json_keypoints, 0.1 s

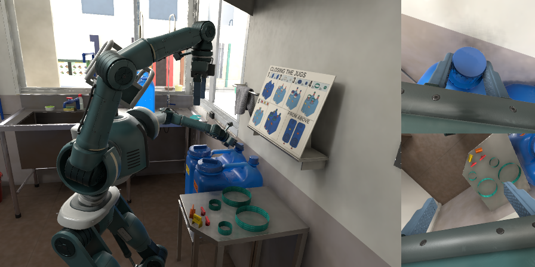R 351 -24 1316, 0 0 -100, 0 100 0, 110. L 525 644 909, 72 43 -54, 50 -86 0, 48. Base. Camera 467 -880 1482, -12 94 -32, 99 14 6
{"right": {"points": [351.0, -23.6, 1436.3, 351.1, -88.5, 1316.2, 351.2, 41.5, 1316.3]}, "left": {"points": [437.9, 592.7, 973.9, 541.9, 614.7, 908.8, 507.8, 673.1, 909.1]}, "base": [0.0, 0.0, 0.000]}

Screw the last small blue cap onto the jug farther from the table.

{"right": {"points": [351.8, -23.9, 1436.0, 351.8, -88.7, 1316.0, 351.8, 41.3, 1316.1]}, "left": {"points": [433.2, 604.8, 972.9, 537.2, 615.2, 907.3, 516.5, 668.1, 907.6]}, "base": [0.1, 0.0, 0.000]}
